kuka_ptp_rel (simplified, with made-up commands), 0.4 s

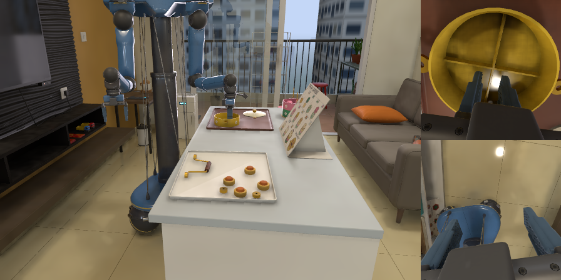R joints 9 4 111 0 -112 -9, 452 -271 928, 5 0 -100, 0 -100 0, 94. L joints 31 -11 114 0 -103 -137, 322 362 859, 0 0 -100, -96 28 0, 26. Torso joints 747. Base. Camera 2065 -62 1361, -93 16 -34, 18 98 -1

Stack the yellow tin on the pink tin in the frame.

R: PTP_REL {A1 -0.07, A2 0.07, A3 -0.08, A4 -0.03, A5 -0.01, A6 0.06}
L: PTP_REL {A1 0.15, A2 -0.04, A3 -2.27, A4 0.01, A5 2.28, A6 -0.15}
L: GRIP(0.5)
